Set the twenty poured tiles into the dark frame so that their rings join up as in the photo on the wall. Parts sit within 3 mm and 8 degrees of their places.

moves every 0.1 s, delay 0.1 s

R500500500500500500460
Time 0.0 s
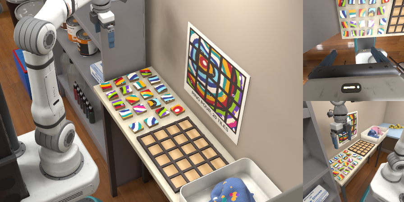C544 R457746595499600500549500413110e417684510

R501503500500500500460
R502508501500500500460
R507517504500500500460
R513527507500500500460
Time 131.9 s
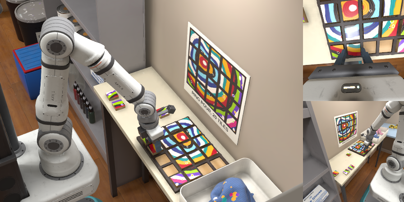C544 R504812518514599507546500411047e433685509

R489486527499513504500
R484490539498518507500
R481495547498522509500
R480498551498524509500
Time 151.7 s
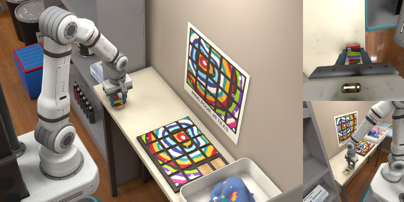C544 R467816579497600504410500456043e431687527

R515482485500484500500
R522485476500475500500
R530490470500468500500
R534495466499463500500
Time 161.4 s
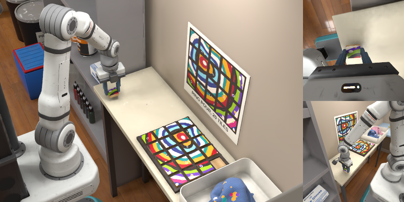C544 R460812594499600501592500538043e430688534

R533488470500528500500
R540493464499534500500
R544497460499537500500
R545499459499538500500
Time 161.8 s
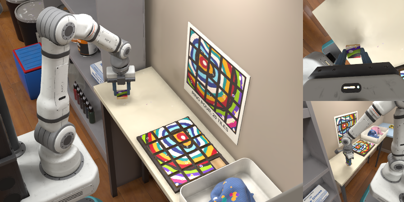C544 R473807582498600502600502501043e430686526

R544500459499538499500
R544501459498538499500
R545501459498539500500
R545500459499539500500
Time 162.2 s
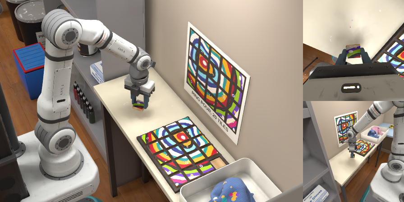C544 R492807564499600501585502447043e435687522

R545500459499538499500
R545500459499538499500
R546501460499539500500
R546501459499539500500
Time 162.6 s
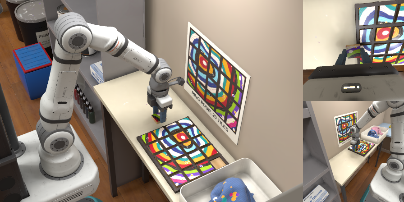C544 R511807546499600501542501409043e444688519

R545500459499538499500
R545500459499538499500
R545500459499539499500
R546501459499539500500
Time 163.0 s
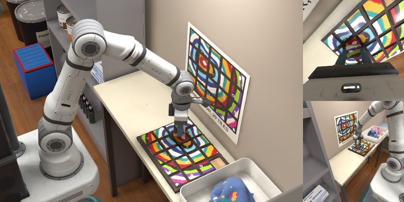C544 R533807526499600501478501402043e459694514

R545502460499538500500
R545503460499538499500
R542505463499535499500
R536507468500530499500
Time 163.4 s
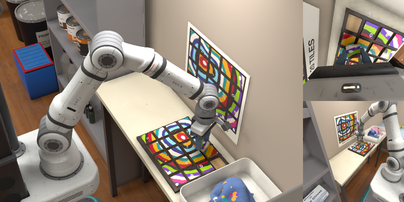C544 R549807511499600500434499425043e470699509

R526508476500522499500
R515506486500513499500
R507504494499506499500
hold
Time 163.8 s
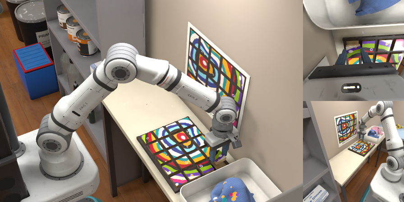C544 R561810500500600500413500451043e479706505

R500500500500500500500
hold
hold
R500505501
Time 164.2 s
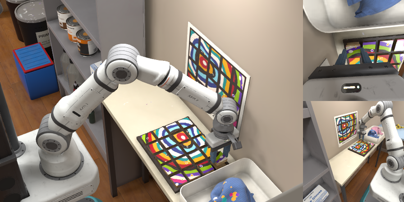C544 R561811499500600500412500453043e479706505

R500511501
R501513501500500501500
R500510500
R500507500
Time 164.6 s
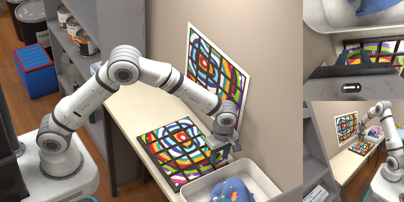C544 R561815500499600500412499453043e481708505

R500505500
hold
hold
hold
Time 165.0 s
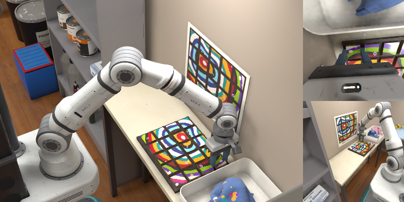C544 R561817500499600500412499453043e482708505

R500500500500500500510
R500500500500500500504
R500490500
R500471500
R497454501
R494447503
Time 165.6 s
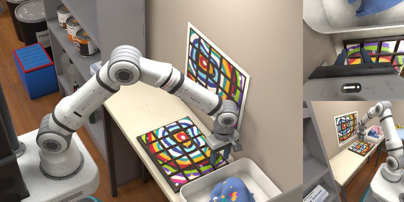C544 R562812500499600500412499453047e480707505

R487448510
R477452519
R467464526500500500500
R460479531
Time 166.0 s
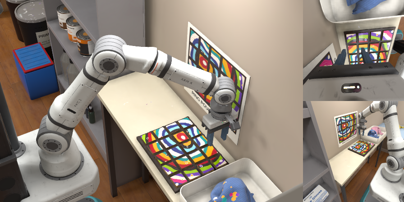C544 R556789504499600500412499453047e468698507

R457491534
R456497535
R456499535
R456500535
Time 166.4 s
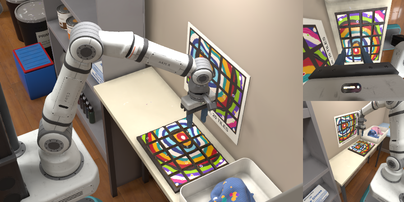C544 R538783519500600499412500453047e451690511

R456500535
R456500535
R456500535
R457500535
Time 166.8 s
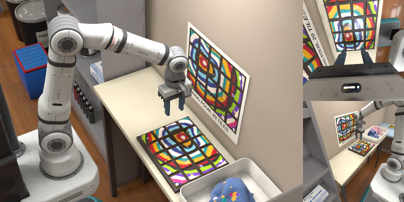C544 R517783536500600499412499453047e433685513

R460500532
R466500528
R475500520
R486500512
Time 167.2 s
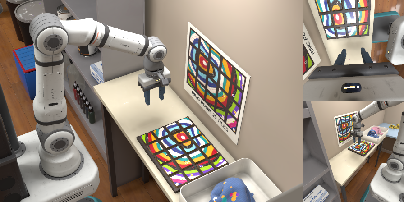C544 R502783548500600499412499453047e426684513

R494500506501500500500
hold
hold
hold
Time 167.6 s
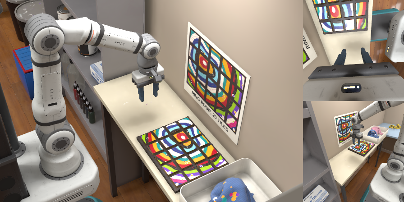C544 R498783552500600500412500453047e423684512

R500500500
hold
hold
hold
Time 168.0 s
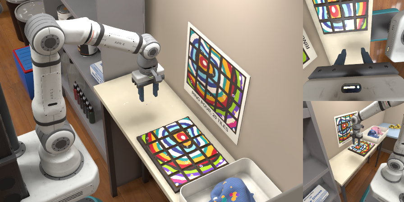C544 R498783552500600500412500453047e424684512

hold
hold
hold
hold
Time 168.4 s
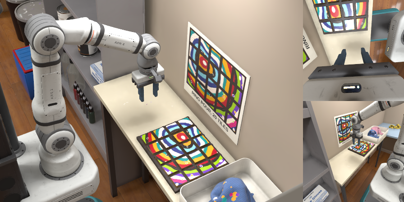C544 R498783552500600500412500453047e424684512

done
